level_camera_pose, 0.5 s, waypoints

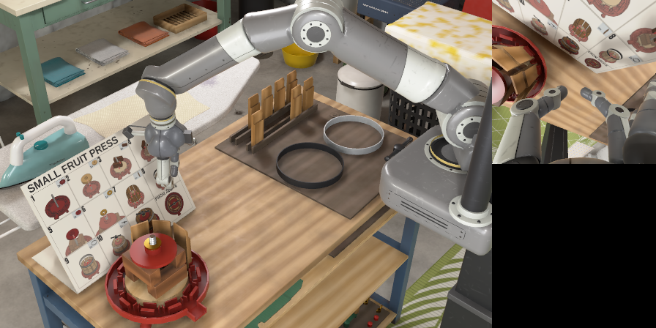R -191 1053 1329, 2 99 10, 16 -10 98, 23, tips 0 -24 176, 30 125 157, 0 22 179, -30 123 158. Base. Camera 1266, 0 61 79, 100 0 0
R452763582502599510516490598023t500500500i500500500m500500500r500500500 B500500500

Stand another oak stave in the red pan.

R469765613510599508571487569023i500501500r500502498
